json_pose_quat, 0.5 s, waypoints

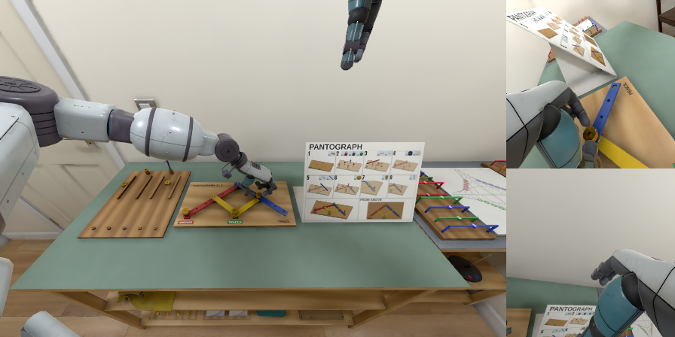R 689 -14 528, 0 0 -100, 99 -11 0, 119, tips 21 -14 152, 30 130 154, 6 130 155. L 658 171 45, -4 -2 -100, -47 88 0, 15, tips 24 -33 133, 26 -83 136, 9 -54 92. Base. Camera 210 30 570, 72 27 -63, 35 -94 0
{"right": {"position": [0.689, -0.014, 0.528], "rotation": [0.000, 0.745, 0.667, -0.002], "gripper": 0.119, "thumb": [0.021, -0.014, 0.152], "index": [0.030, 0.130, 0.154], "middle": [0.006, 0.130, 0.155]}, "left": {"position": [0.658, 0.171, 0.045], "rotation": [0.019, 0.243, -0.970, 0.003], "gripper": 0.015, "thumb": [0.024, -0.033, 0.133], "index": [0.026, -0.083, 0.136], "middle": [0.009, -0.054, 0.092]}, "base": [0.000, 0.000, 0.000]}

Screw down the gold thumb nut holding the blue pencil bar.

{"right": {"rotation": [0.001, 0.744, 0.668, -0.001]}, "left": {"position": [0.657, 0.174, 0.045], "rotation": [0.015, 0.499, -0.866, 0.003], "index": [0.025, -0.083, 0.135], "middle": [0.009, -0.055, 0.093]}}
